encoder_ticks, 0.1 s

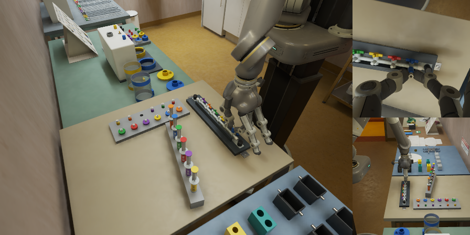R joints -35 31 1 128 -7 25 -75, 392 248 81, 0 1 -100, -27 96 1, 6, tips 0 -16 176, 30 115 165, 0 13 178, -30 117 163. Torso joints 868. Base. Camera 727 634 599, -22 -68 -70, -94 34 -4
1644,2396,2062,3499,1967,2337,1198,6,0,-16,176,30,115,165,0,13,178,-30,117,163,868,0,0,2048

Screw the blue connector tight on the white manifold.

1564,2398,1978,3496,2066,2343,1424,0,0,3,167,30,109,169,0,-14,164,-30,109,168,868,0,0,2048
